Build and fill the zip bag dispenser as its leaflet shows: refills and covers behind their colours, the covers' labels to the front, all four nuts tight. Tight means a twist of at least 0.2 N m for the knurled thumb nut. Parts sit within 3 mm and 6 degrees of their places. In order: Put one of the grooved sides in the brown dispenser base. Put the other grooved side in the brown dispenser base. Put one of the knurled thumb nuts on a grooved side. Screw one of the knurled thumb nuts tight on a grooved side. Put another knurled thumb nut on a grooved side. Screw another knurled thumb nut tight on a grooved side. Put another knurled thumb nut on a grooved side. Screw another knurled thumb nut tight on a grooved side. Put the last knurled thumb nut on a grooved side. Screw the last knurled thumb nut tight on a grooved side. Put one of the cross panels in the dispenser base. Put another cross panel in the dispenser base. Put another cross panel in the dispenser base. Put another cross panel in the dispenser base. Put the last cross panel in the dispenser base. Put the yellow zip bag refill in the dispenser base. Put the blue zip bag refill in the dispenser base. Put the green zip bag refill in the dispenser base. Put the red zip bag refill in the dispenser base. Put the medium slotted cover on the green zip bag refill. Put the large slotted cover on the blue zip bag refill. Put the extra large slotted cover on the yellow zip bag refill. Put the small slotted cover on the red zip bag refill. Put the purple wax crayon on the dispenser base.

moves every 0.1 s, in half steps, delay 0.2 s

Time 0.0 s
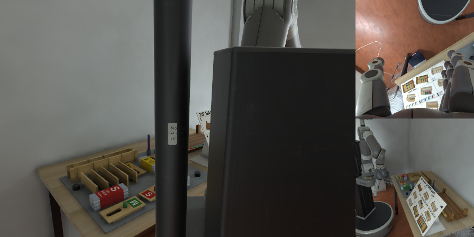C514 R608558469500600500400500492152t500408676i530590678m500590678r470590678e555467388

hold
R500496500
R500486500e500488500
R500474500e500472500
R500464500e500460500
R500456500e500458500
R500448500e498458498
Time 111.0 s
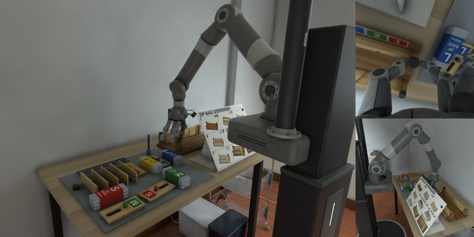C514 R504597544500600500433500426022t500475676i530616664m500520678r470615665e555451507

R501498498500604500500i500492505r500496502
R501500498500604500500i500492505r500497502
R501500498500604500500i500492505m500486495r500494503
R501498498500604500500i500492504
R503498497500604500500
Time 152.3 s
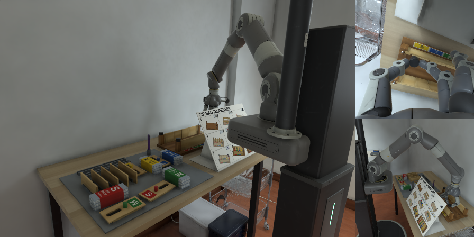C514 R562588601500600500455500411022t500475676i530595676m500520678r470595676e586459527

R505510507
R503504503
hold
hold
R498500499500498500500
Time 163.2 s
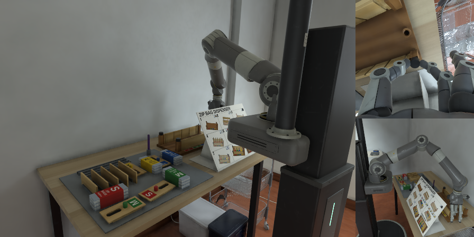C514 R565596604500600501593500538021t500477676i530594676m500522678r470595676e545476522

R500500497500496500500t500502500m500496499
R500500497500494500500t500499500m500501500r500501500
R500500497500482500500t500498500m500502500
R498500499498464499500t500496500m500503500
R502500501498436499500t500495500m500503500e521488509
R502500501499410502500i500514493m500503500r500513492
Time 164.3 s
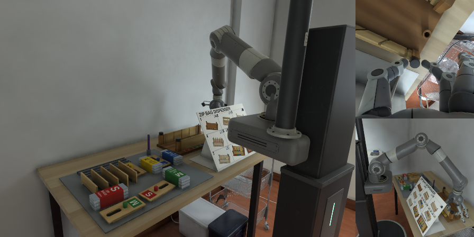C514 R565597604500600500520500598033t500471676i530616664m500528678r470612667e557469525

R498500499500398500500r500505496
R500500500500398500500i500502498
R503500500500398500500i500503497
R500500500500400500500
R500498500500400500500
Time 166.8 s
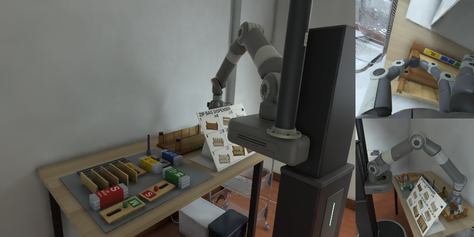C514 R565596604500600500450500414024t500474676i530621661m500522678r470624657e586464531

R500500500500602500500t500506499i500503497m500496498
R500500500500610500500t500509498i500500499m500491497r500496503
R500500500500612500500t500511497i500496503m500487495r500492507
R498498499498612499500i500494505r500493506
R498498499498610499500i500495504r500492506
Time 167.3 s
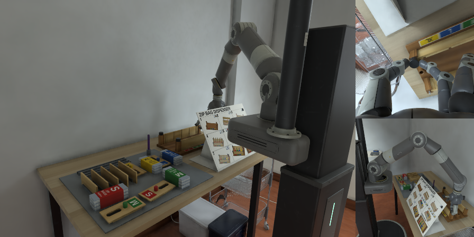C514 R565596604499600500400499490022t500475676i530616664m500520678r470621661e576464529

R498500499500610500500i500496502r500491506
R500500497500612500500i500497502r500493505e453508488
R500500497500612500500i500497502r500492505
R500500497500610500500i500494503r500492505
R500500497500610500500i500496502
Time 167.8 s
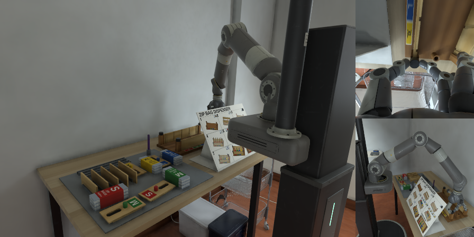C514 R565596604500600500444500583021t500476676i530609669m500521678r470609670e564466526

R500500497500612500500i500496502r500495503
R500498497500612500500i500495503r500496502
R500500497500610500500e452524490
R500500497499610502500
R498500499500608500500r500498501
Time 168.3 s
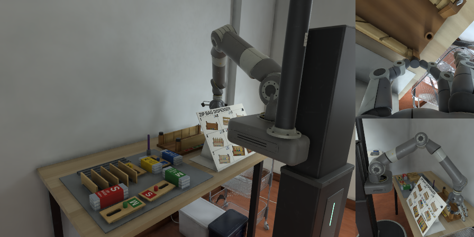C514 R565596604500600500546500589021t500477676i530601674m500521678r470600674e553471523

R500500497500586500500
R500500497500558500500
R500500497500532500500
hold
hold
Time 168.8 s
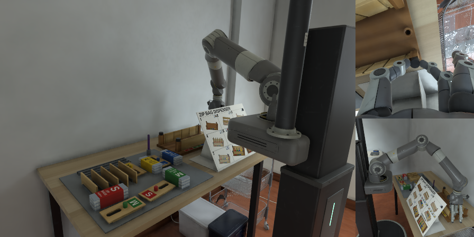C514 R565596604500600501592500538021t500477675i530599675m500521678r470598675e545476522

R498500499499496502500t500505499m500490497r500499500
R498500499499492502500t500502499m500497499
R500500497500480500500t500499500m500501500r500501500
R500500497500464500500t500498500m500502500r500501500
R501500498498436499500t500496500m500502500
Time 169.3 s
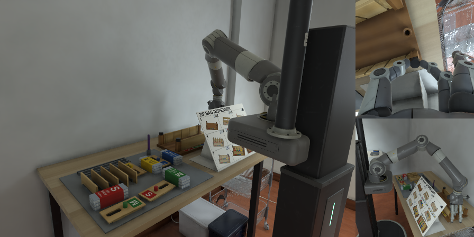C514 R565596604500600500590500544024t500476676i530599675m500523678r470598675e546475522

R500498500500410500500t500496500m500503500
R502498501500400500500e535478508
R503498500500398500500t500498500i500506497r500506497
R500500500500398500500t500498500i500514491r500514491
R500500500500398500500i500513491r500519488
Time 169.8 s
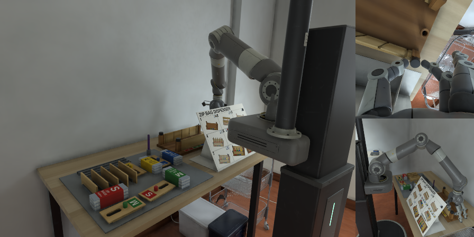C514 R565596604500600500529500596032t500472676i530601674m500527678r470600675e555470524

R500500500500398500500i500512491r500517488
R500498500500398500500i500513490r500512491
R500498500500398500500r500507494
R500500500500398500500i500507495e532492508
R500500500500398500500r500502498
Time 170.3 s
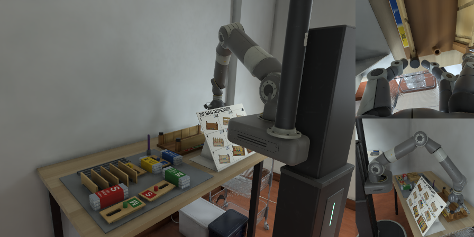C514 R565596604500600500436500577033t500471676i530621660m500527678r470622659e566465527

R500500500500398500500i500501499r500502498
R500500500500400500500r500503497
R500500500500400500500i500502498
R500500500500398500500
R501498498500398500500
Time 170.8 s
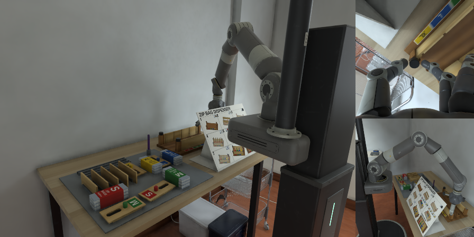C514 R565596604500600500401500490033t500471676i530622659m500527678r470622659e576464529

R498498499500400500500
R498500499500402500500
R500500500500420500500e522502505
R502500501500442500500
R500500500500470500500
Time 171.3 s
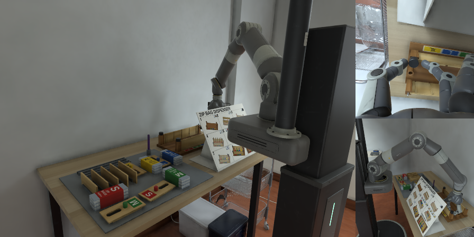C514 R565596604500600500448500415034t500471676i530622659m500527678r470622659e586464531

hold
hold
hold
Rt500505500i500502498m500494500r500502498
hold
R498500499500502500500t500505500m500494500
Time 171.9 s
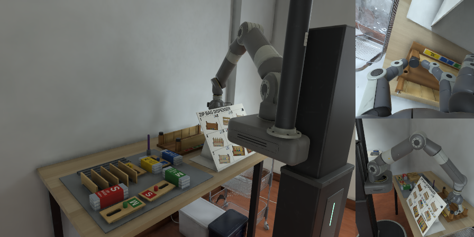C514 R565596604500600500459500409032t500471676i530622659m500526678r470622659e587464531

R498500499500508500500t500499500m500494500r500503497
R498500499500530500500t500499500m500494500
R500500500500556500500t500502499m500497499
R500500500500584500500t500507498i500501499m500494497r500502498
R499500502500602500500t500510497i500497502m500489495r500498502
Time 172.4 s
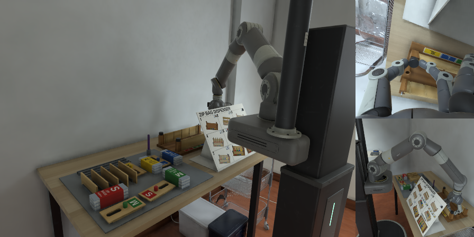C514 R565596604500600500439500421024t500472676i530622660m500520679r470621661e584464530

R502500501500610500500t500511497i500493505m500487495r500494505
R502498501500612500500t500510497i500493506r500493506
R500498500500612500500i500496503m500487495r500492506e455504489
R501498498500610500500i500498501r500494504
R501498498500610500500i500498501r500495503
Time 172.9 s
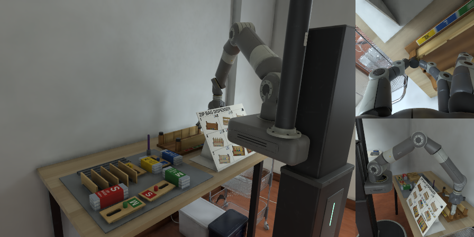C514 R565596604500600500401500512022t500475676i530611668m500520678r470613667e574464528

R501500498500612500500i500496502m500486495r500496503
R501500498500612500500i500494503r500494503
R501498498500610500500t500508498i500494504r500496502
R501498498498610499500i500493504r500500499e452516490
R500500497498610499500
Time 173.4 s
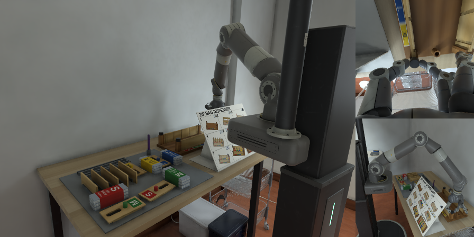C514 R565596604500600500463499593022t500476676i530604672m500520678r470602674e563466526

R498500496500612500500i500498501
R500500497500612500500i500499500
R500500497500610500500
R498500496500606500500i500498501e455526489
R498500496500586500500i500497501
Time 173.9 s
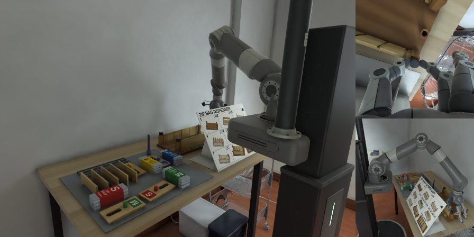C514 R565596604500600500564500577022t500476676i530599675m500521678r470601674e551472523

R498500496500560500500
R498500496500530500500
Ri500498501
R497500497499500502500
hold
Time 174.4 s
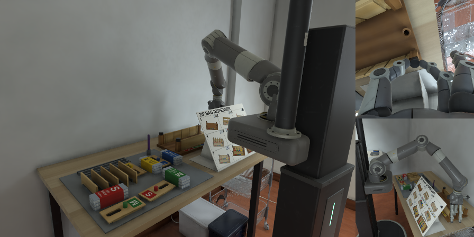C514 R565596604500600501592499538022t500476676i530596676m500521679r470601674e545476522

hold
R498500496500496500500t500505498m500489496r500505497
R498500496500492500500t500502500m500496499r500502499
R497500497500480500500t500499500m500501500r500500501
R498500499500464500500t500498500m500502500
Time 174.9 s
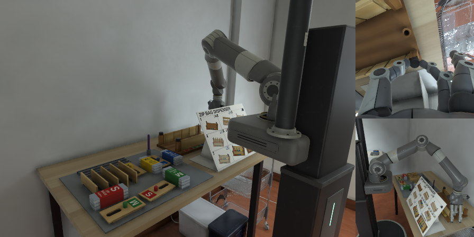C514 R565596604500600501592500540022t500476676i530594677m500522679r470603674e545476522

R501500498500436500500t500496500m500502500
R501500498498410499500t500495500m500503500r500501500
R500500500498398499500i500515492m500504499r500511493
R500500500500396500500i500520488m500503499r500514490e537482509
R502498501500398500500i500520487r500511492
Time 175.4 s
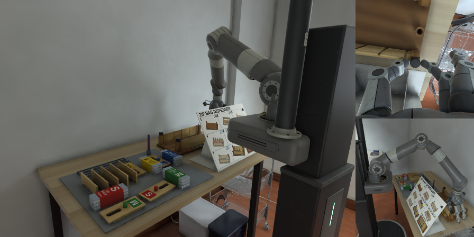C514 R565596604500600500547500588032t500471676i530598675m500526679r470604673e553471524

R500498500500398500500i500515489r500512491
R500498500500398500500i500510493r500511491
R501500498500398500500i500507495
R500500500500400500500i500504497m500499500r500503497
R500500500498400499500i500502498
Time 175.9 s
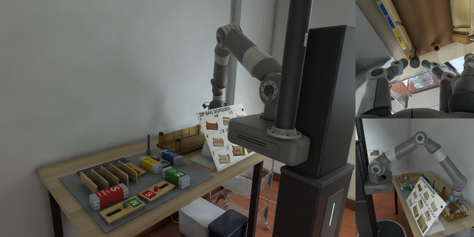C514 R565596604500600501452499588034t500470676i530623659m500528678r470621660e564466526

R500498500500398500500r500503497
R500500500500398500500r500503497e535494508
R501500498500400500500
R498500499500400500500r500503497
R500500500500398500500
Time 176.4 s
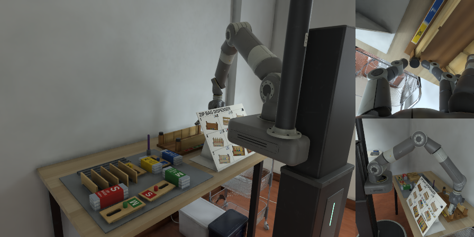C514 R565596604500600500400500510033t500470676i530624657m500527678r470619662e574464528

R500500500500398500500r500503497
R500500500500398500500r500503497
R500498500500402500500r500503497e528500507
R500498500500420500500
R498500499500444500500r500505496
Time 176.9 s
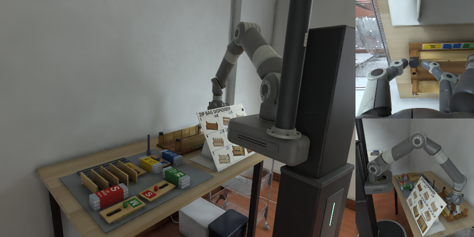C514 R565596604500600500436500423033t500470676i530624657m500527678r470616664e584464530

R501502498500470500500r500506495
hold
Rr500505496
Rr500505496
Rt500505500m500496500r500506495
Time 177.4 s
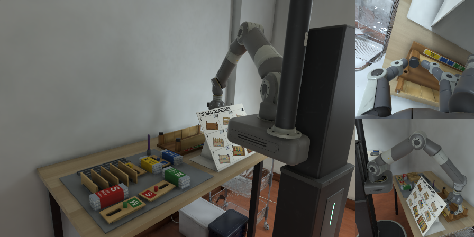C514 R565596604500600500460500408033t500470676i530624657m500527678r470619662e587464531

Rm500495500
R500500500500502500500t500505500m500495500
R497500500t500500499m500495500
R498500499500508500500t500499500m500495500
R498500499500530500500t500501500m500499500
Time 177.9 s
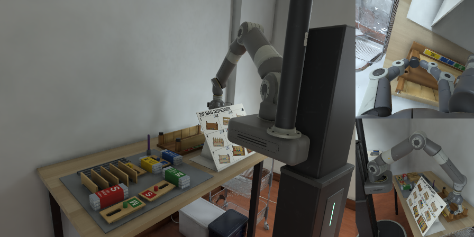C514 R565596604500600500459500409025t500474676i530624657m500522678r470625657e586464531

R500498500500556500500t500506499i500499501m500496498r500499501
R500500500500582500500t500509497i500493506m500491496r500495504
R500500500500602500500t500511496m500488495r500492507
R500500500500610500500t500510497i500492506r500493506
R500498500500612500500i500492506m500488496r500492506
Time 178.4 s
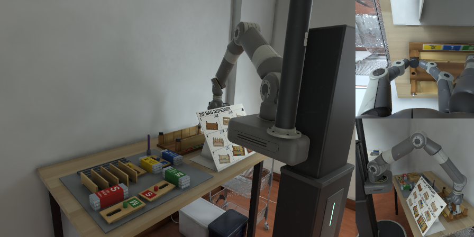C514 R565596604500600500414500450022t500475676i530620661m500520678r470620661e581464530

R501498498500612500500i500492506r500491506
R500500497500612500500i500492505r500492505e455506489
R500500497500610500500i500492505r500492505
R500500497500610500500i500492505r500492505
R500500497499610502500i500492505r500492505
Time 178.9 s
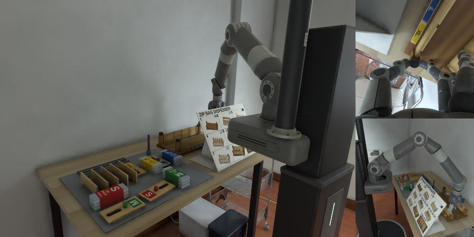C514 R565596604500600500415500552021t500476676i530607670m500520678r470608669e569465527

R500500497499612502500i500492504r500493503
R498500499498612499500e449516490
R498500499498610499500t500508497i500496502r500497501
R497500497500610500500i500497501r500496502
R498500496500612500500
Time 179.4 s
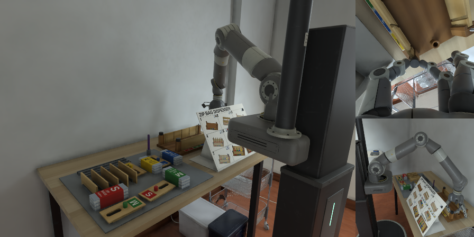C514 R565596604500600500505500600021t500476676i530597675m500521678r470598675e558469525

R498500496500612500500
R498500499500606500500e453528488
R498500499500586500500
R497500497500560500500
R498500499499530502500
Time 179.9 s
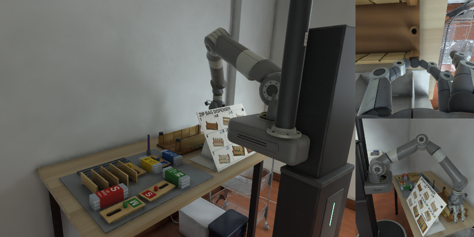C514 R565596604500600500586500551021t500476675i530595676m500521678r470595676e546475522

R498500499499508502500
R498498499500500500500
hold
Rt500505498m500489496
R498500499500496500500t500502500m500496499
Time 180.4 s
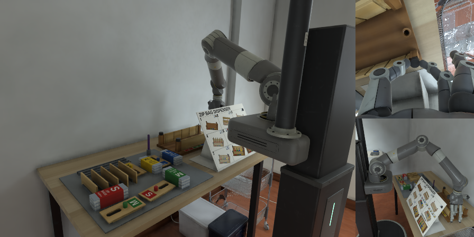C514 R565596604500600500593500538021t500477675i530595676m500521678r470595676e545476522

R498500499500494500500t500499500m500501500
R500498497500482500500t500498500m500502500
R501500498499464502500t500496500m500503500
R500500500499436502500t500496500m500503500
R502500501500410500500
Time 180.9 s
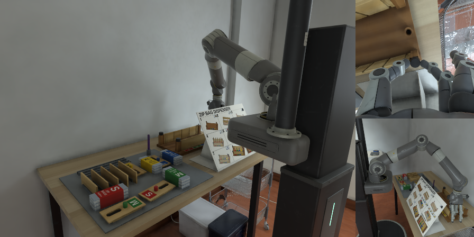C514 R565596604500600500586500552027t500474676i530595676m500525678r470595676e546475522

R502498501500400500500i500510495m500502500r500510495
R501500498500398500500t500499500i500516491r500517491
R500500500500398500500t500499500i500517490r500520488e535484508
R500500500500398500500t500499500i500515490r500516489
R500498500500398500500i500512492r500513490
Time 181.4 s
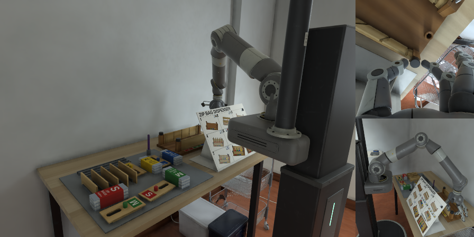C514 R565596604500600500510500599033t500471676i530609668m500527679r470610668e557469525

R502498501500398500500i500509493r500509493
R500500500500398500500i500507495
R498500499500398500500r500502498
R498500499500398500500
R500498500500400500500r500501499
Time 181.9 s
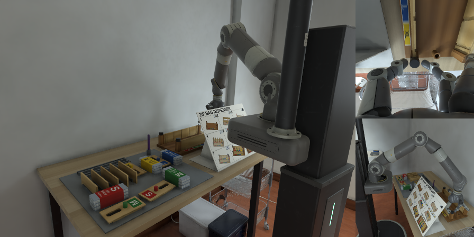C514 R565596604500600500422500563033t500471676i530624658m500528679r470624658e568465527

R501500498500400500500r500503497e532496508
R500500500500398500500
R498500499500398500500
R500500500500398500500
R503500500500398500500
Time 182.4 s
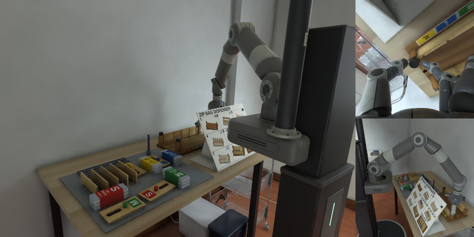C514 R565596604500600500405500470033t500471676i530624657m500528679r470622659e578464529

R502500501500402500500r500504496
R500500500500420500500
R498500499500444500500
R498500499500470500500
hold
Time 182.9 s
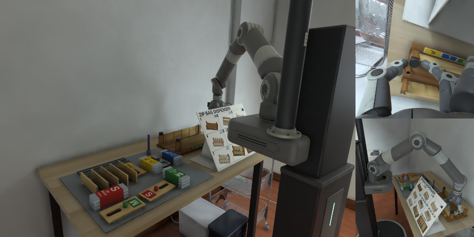C514 R565596604500600500456500410033t500471676i530624657m500528679r470622659e587464531

hold
hold
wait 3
R498500499
hold
hold
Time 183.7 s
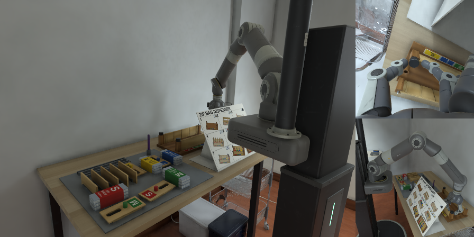C514 R565596604500600500460500409033t500471676i530624657m500528679r470622659e587464531

hold
Rt500505500m500494499r500503498
R500498500500502500500
Rm500494500
R498500499500508500500t500499500m500495500
R498500499500530500500m500496500
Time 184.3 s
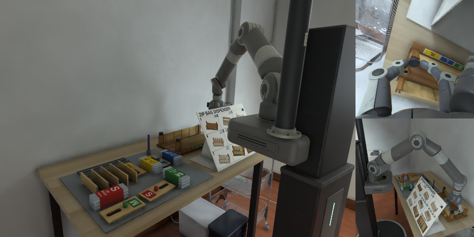C514 R565596604500600500459500409025t500473676i530624657m500522678r470624657e587464531

R500500500500556500500m500499500e475498496
R500500500500582500500t500506499i500499501m500496499r500499501
R500500500500602500500t500509498i500494505m500492497r500494505
R502500501500610500500t500511497i500493506m500487495r500493506
R501500498500612500500i500492506r500492506
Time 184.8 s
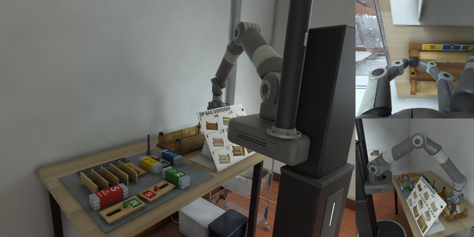C514 R565596604500600500414500449023t500473676i530623659m500519678r470623658e581464530

R501500498500612500500i500492506m500486495r500492506
R501500498500612500500i500492506r500492506e453506491
R500500497500612500500i500492505r500492505
R501500496500612500500i500492505m500487495r500492505
R501500496499610502500i500492505r500492505
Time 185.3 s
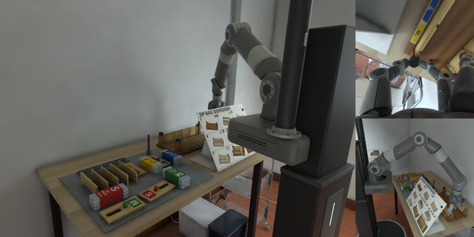C514 R565596604500600501415500552021t500474676i530610668m500519678r470610668e569465527

R498500496499610502500i500492505r500492505
R497500495498610499500i500492504r500492504
R497500495498612499500i500495502r500493503e448520489
R497500495500612500500
R495500496500610500500i500496501r500497502
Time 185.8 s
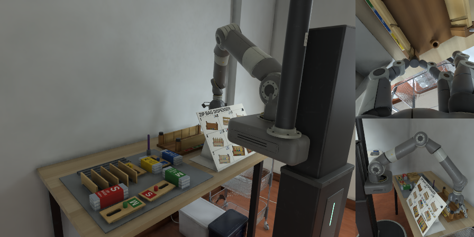C514 R565596604500600500505500600022t500476676i530598675m500521678r470598675e558469525

R497500497499610502500
R497500497499608502500
R495500496500586500500
R495500496500560500500e469520491
R497500497500530500500
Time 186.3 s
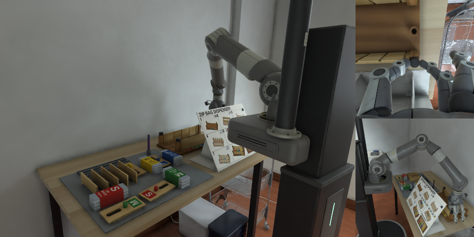C514 R565596604500600500586500551022t500476676i530594676m500521678r470595677e547474522

R497500497500508500500
hold
hold
Rt500503499m500492498
R498500499499494502500t500499500m500499500
R498500499499480502500t500498500m500501500
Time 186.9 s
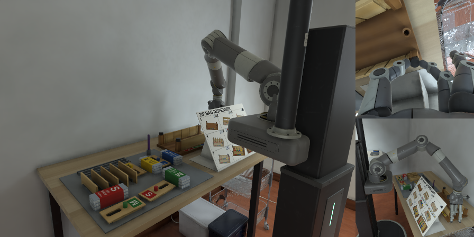C514 R565596604500600501592500538022t500476675i530594676m500521678r470595677e544476521

R498500499500464500500t500497500m500502500
R498502499500436500500t500496500m500503499
R500502500500410500500i500502499m500504499r500502499
R500498500500398500500i500504498r500504498
R501498498500396500500i500508496r500508496
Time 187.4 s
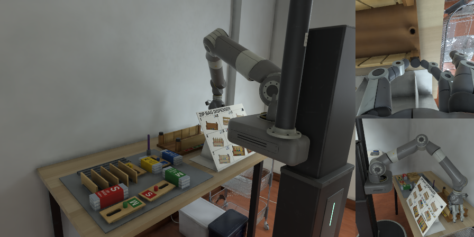C514 R565596604500600500571500570030t500473676i530594676m500526678r470595677e550472523

R500500500500398500500t500499500i500518491r500517490
R500500500500398500500i500517491r500516490
R500500500500398500500i500515490r500515489
R500498500500400500500i500512491r500513490e532490508
R500498500500398500500i500509492
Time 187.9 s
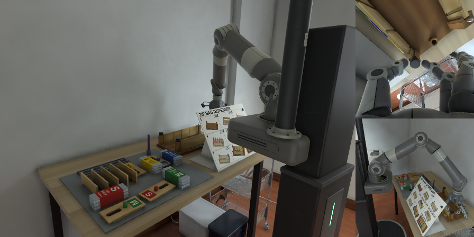C514 R565596604500600500480500598034t500471676i530613666m500528678r470613667e562467526

R500500500500398500500i500506495m500499500r500506495
R503500500500398500500i500502498
R500500500500398500500i500504496
R498500499500400500500i500503497
R498500499500398500500
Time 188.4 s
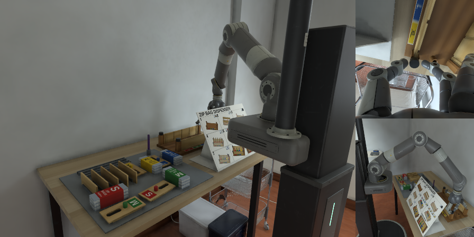C514 R565596604500600500407499538033t500471676i530623659m500527678r470624657e572464528

R500500500500398500500i500504496
R500500500500400500500
R500500500500400500500
R500500500500402500500e527500504
R500500500500420500500i500503498
